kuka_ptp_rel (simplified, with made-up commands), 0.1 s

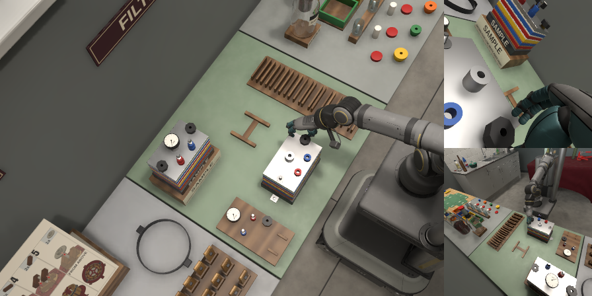R joints 49 -22 58 125 40 35 -32, 426 130 927, 0 -1 -100, 95 31 0, 37, tips 6 17 103, 18 67 105, 3 66 105. Torso joints 430. Base. Camera 219 682 2215, 28 -28 -92, -83 -56 -8

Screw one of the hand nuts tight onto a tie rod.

PTP_REL {A1 -3.58, A2 5.01, A3 -4.80, A4 -1.86, A5 1.22, A6 3.55, A7 -12.54}
GRIP(45.3)
SET_thumb({thumb_x 1.2, thumb_y -1.3, thumb_z 0.0})
